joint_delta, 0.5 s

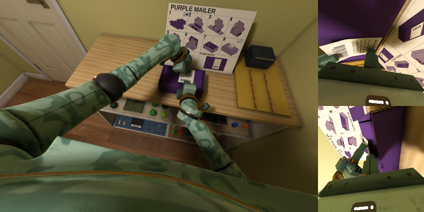R joints 13 4 -40 98 -28 -53 -21, 533 -33 84, 94 10 -32, -32 1 -95, 0. L joints 58 -1 -44 51 70 -73 -46, 625 -39 84, 29 -51 -81, 94 -1 34, 0. Torso joints 354. Base. Camera 123 14 572, 47 10 -88, 21 -98 0

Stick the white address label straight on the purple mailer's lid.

R494501500520511486490514 L498497499489496508493500 B500500500
